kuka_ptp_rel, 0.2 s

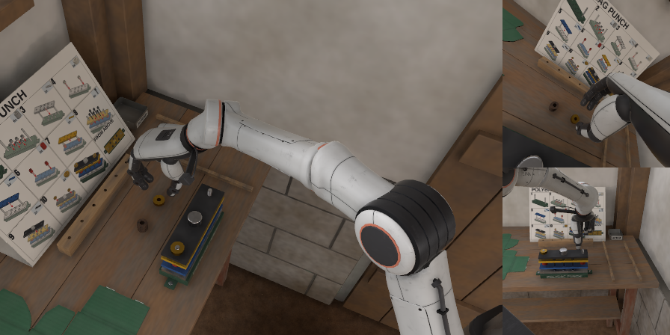R joints 76 33 84 20 40 -60, 309 -673 83, -1 1 -100, 68 -73 -1, 42, tips 21 35 176, 33 98 178, 9 98 178, -14 57 94, -30 56 84. Torso joints 460. Base. Camera 487 -39 997, -35 -52 -78, -90 42 12

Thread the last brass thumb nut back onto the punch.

PTP_REL {A1 0.21, A2 1.45, A3 -0.29, A4 1.80, A5 -0.49, A6 -2.79}
GRIP(42.1)
